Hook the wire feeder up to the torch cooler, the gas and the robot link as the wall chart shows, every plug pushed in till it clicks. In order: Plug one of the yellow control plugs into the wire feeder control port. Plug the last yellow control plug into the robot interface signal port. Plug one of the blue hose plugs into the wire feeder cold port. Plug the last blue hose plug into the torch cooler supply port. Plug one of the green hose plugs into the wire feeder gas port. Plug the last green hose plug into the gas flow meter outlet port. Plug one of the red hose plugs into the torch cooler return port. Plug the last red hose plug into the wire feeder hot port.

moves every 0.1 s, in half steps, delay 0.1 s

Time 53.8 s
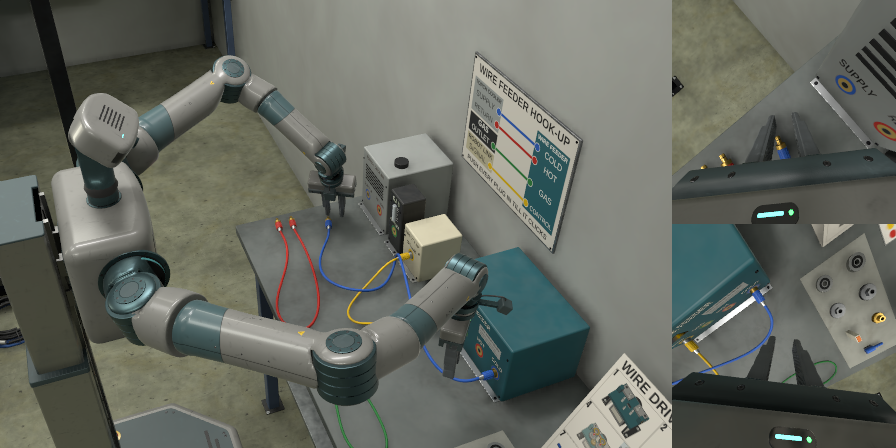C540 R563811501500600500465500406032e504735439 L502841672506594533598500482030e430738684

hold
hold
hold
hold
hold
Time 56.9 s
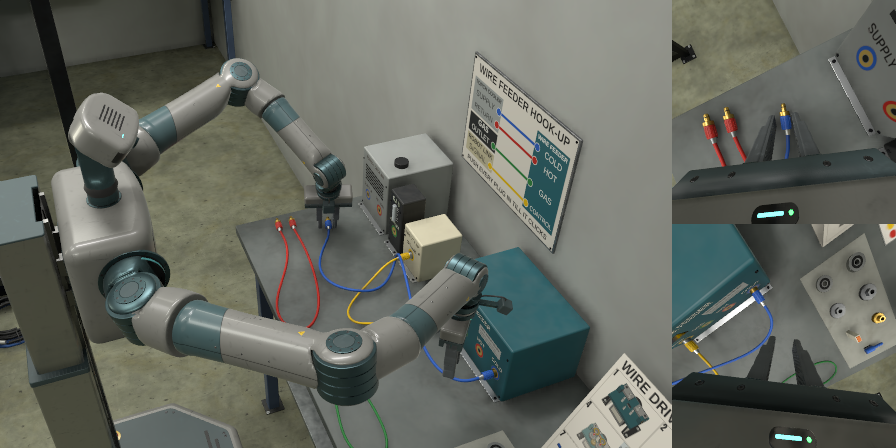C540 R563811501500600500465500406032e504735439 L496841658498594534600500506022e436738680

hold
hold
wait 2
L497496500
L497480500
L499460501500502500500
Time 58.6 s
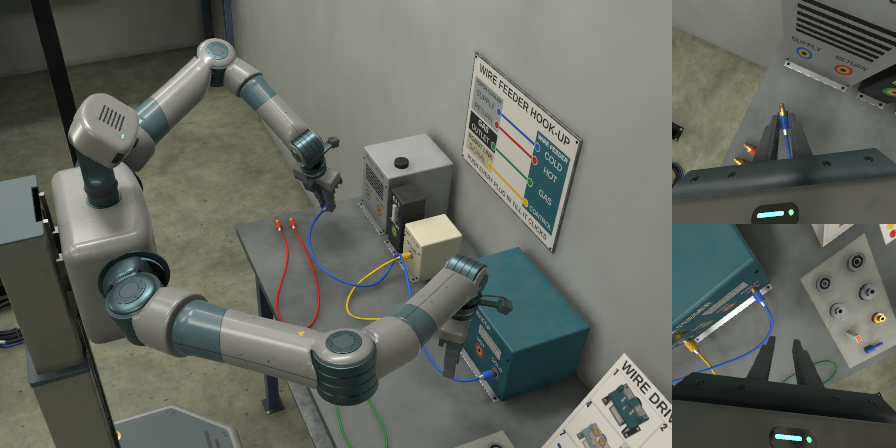C540 R563811501500600500465500406032e504735439 L497826661523594526575500433018e419728690

L507498522500584500500e435520539
L510504525500576497500e442540537
L519510530500552497500e460546529
L527516535e487540515
L526514528501514499500e502522504
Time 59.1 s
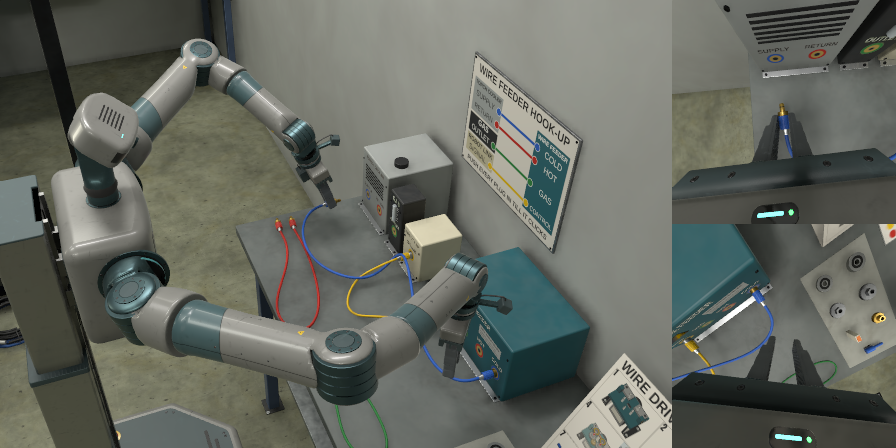C540 R563811501500600500465500406032e504735439 L500827666532594513539500408018e409733696

L518510519
hold
L502500504500500500500
L499498501500500500500
hold
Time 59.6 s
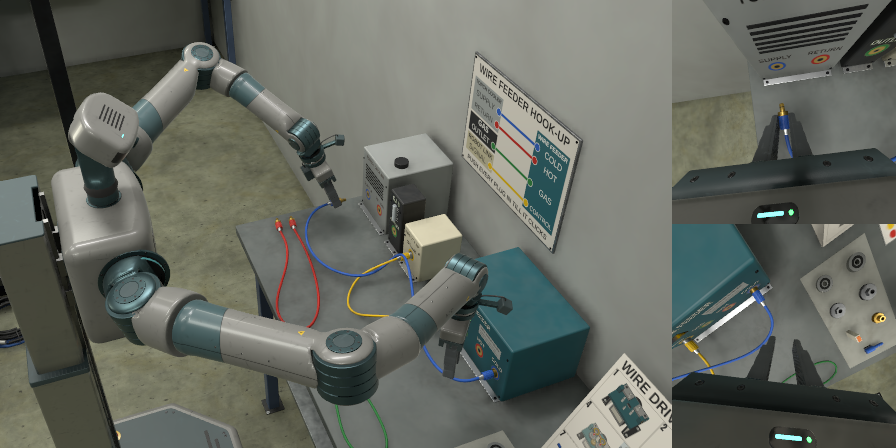C540 R563811501500600500465500406032e504735439 L502829668533594513537500407018e409735696

hold
hold
hold
hold
L497498497
hold
L499498499
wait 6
R479498508500502500497 L520498507501502499500
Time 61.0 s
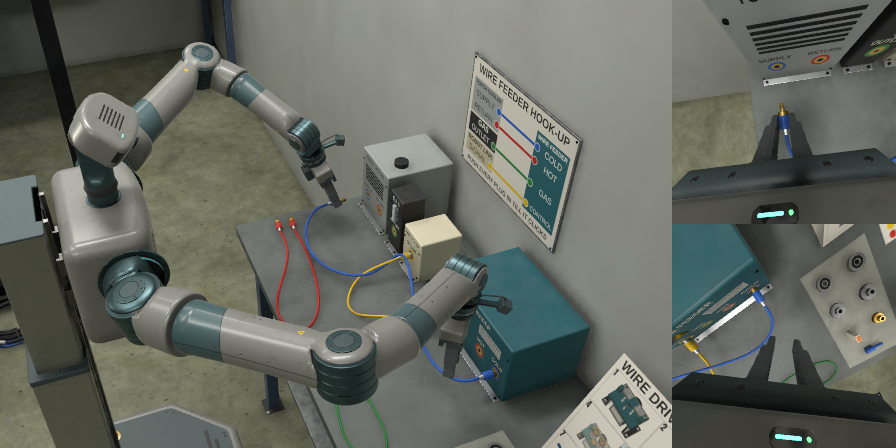C540 R563811501500600500465500406032e504735439 L503829668533594513537500407018e409735696

R460500518500506503500 L543496515
R424500534503516506500 L561496522
R395502548505524510500 L565496524500502497500
R368502559508534515500e491498483 L556498524
R353502564511540518500e489496482 L546498520
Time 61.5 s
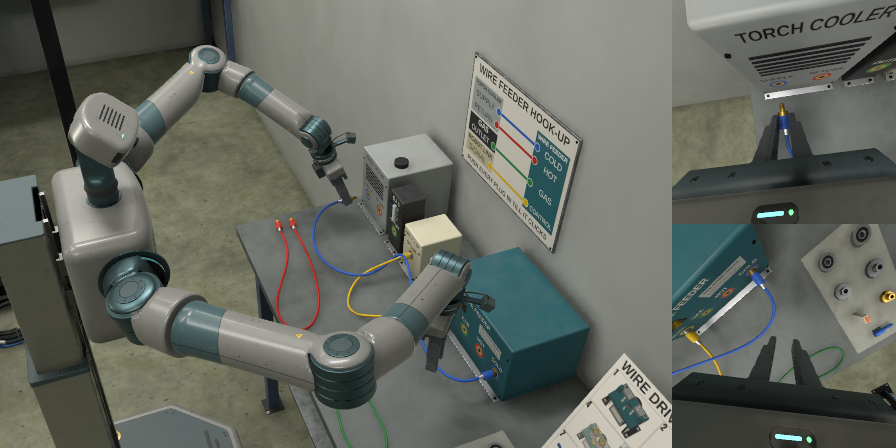C540 R550811508497600502456500410029e503735437 L512829672533593513536500407018e415736693

R345504567514548521500e491502483 L536498517
R343506569515550522500e489504479 L529496513
R343508569517552523500e491512481 L526498510
R343510569518552522500e489510479 L526498510
R342514570519552520500 L527498511
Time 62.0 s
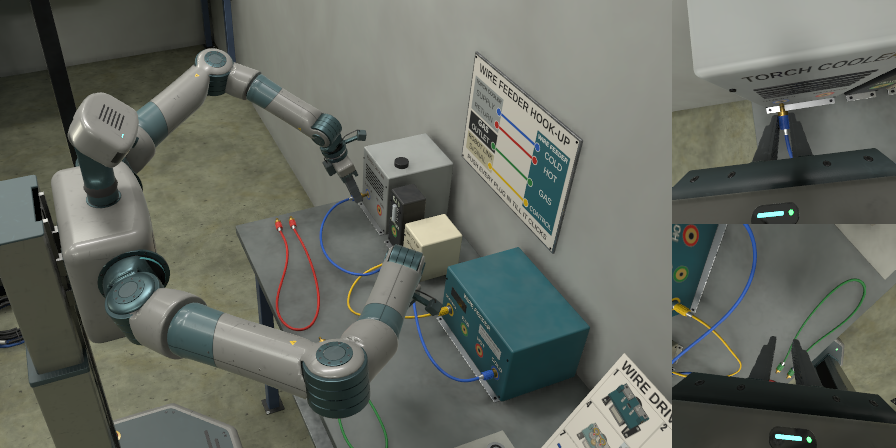C540 R521813521487598514430501429029e500735432 L519829674534593513536500407018e419737691

R342516570519548517500 L527498511
R349518569519542515500 L532498513
R362518564516534512500 L532498513
R384516554510522509500e512506519 L529498513e522502488
R410514543e517500526 L525500512
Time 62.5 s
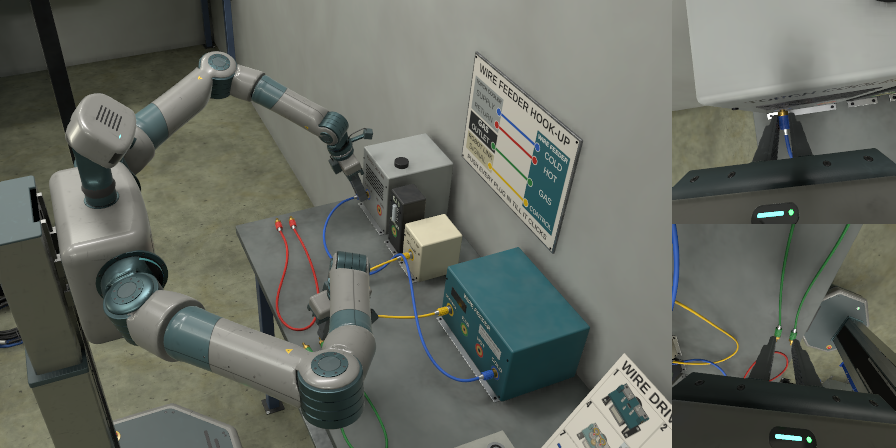C540 R494816533485595528413501450029e500738431 L522829676532594512536500407018e423738689

R441510530504506504500 L512498505
R465506517 L506498503
L503498503
hold
L504498501
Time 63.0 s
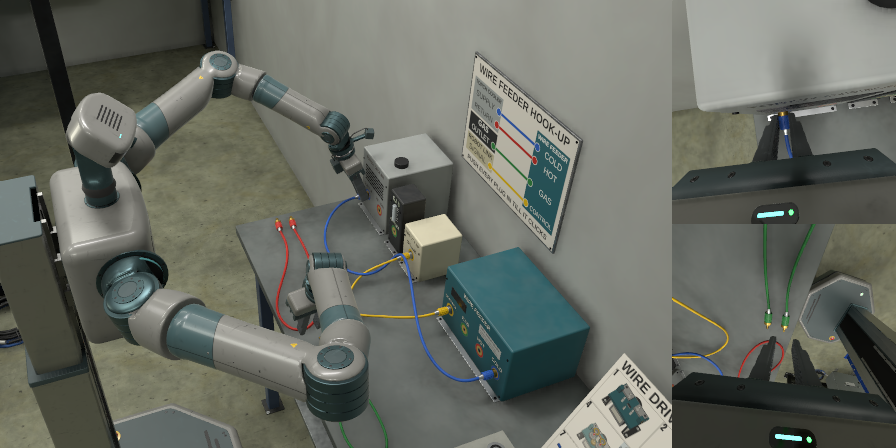C540 R486818537484594530412500453029e501738434 L522829676533594512536500407018e423737689

hold
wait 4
R501500499
hold
hold
R499500499
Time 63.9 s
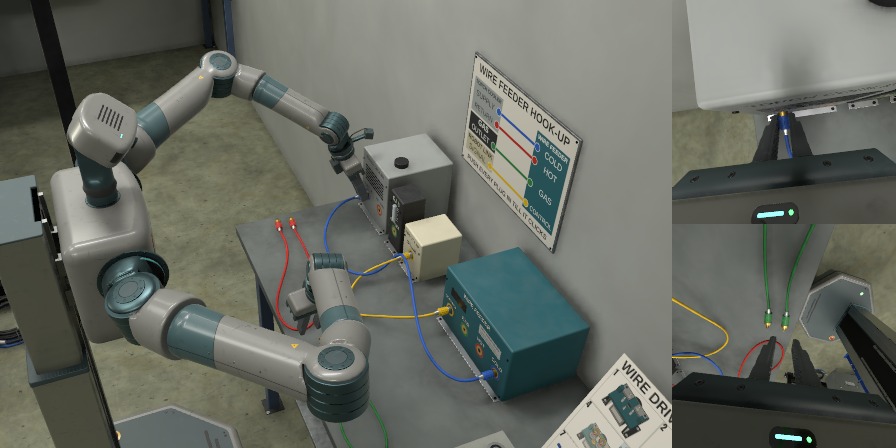C540 R486818537484594530412500452029e501738433 L522829676533594512536500407018e422737689

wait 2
R500524500 L504498501501500499514
R500552500500498500500
R500582500 L501500499501500499500
R497594500e515546522 L499496499
R497590500499498499500e515546519 L491480498
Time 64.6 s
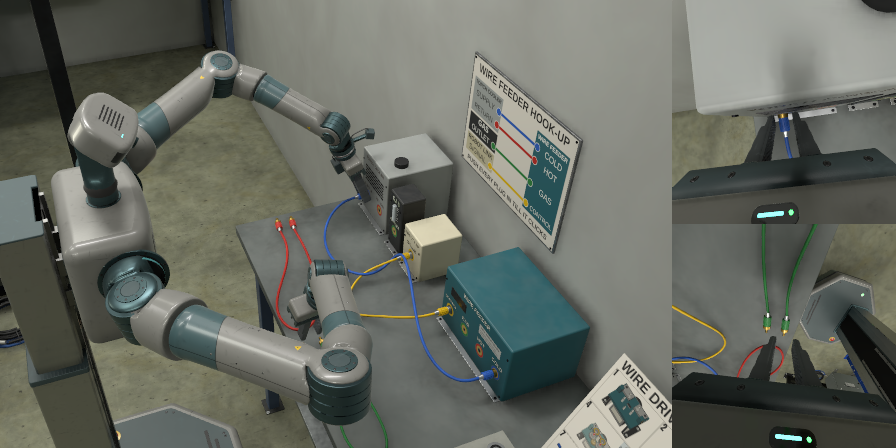C540 R487826537483594530412500452029e503743434 L523829676533593513536500407032e423737689

R497578500e514536518 L483458492
R499562499 L466432472497506503500
R499546499 L450416444496512507500
R499534499 L440426408497524516500
R499522499 L433450377494534524500
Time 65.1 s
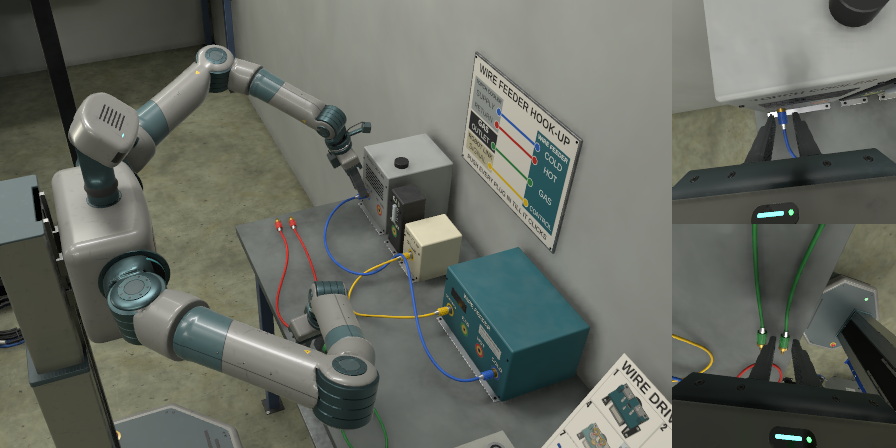C540 R486840537483594529413500451029e504749437 L517818670532594510531500405032e418731691

L432472358493544532500e534468471
R499506499500500500471 L434482349493550537500
L433488348495556541500
L434488349498558544500
L437488349501560544500
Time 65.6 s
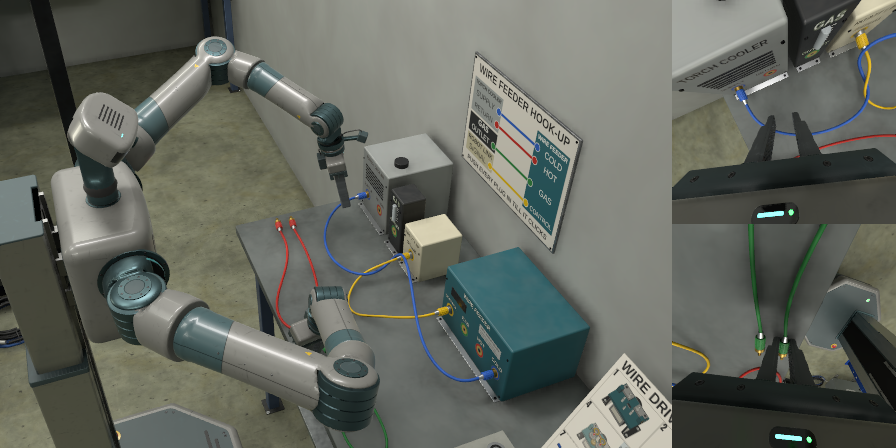C540 R487842537484594529413500451017e505750437 L505814643512599501500501400032e426725684

R497496500 L439490350505560545500
R497480500 L440490349508560545500
R497458500500502500500 L443490349511560542500e609486383
R500420500500508500500 L443490346513556539500e608484369
R507388501500518500500 L444490344514552535500
